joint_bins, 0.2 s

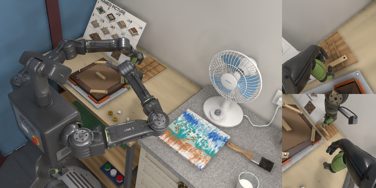R joints 94 30 -74 107 67 -86 56, 492 -40 116, 0 0 -100, 94 34 0, 33, tips 15 23 124, 23 71 125, 6 71 125, -10 40 66, -21 39 60. L joints 93 18 -85 63 62 -72 51, 674 97 58, -1 -1 -100, -100 -6 1, 15, tips 17 -26 107, 17 -68 107, 6 -43 74, -10 -40 66, -21 -39 60. Torso joints 266. Base. Camera -358 -825 1191, 55 46 -70, 70 -71 8

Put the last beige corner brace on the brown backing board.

128 128 128 128 128 128 128 90 128 128 128 128 128 128 128 128 128 128 128 128 128 128 128 125 121 128 119 127 134 121 40 128 128 128 128 128 128 128 128 128 128 128 128 128 128 128 128 128 128 128
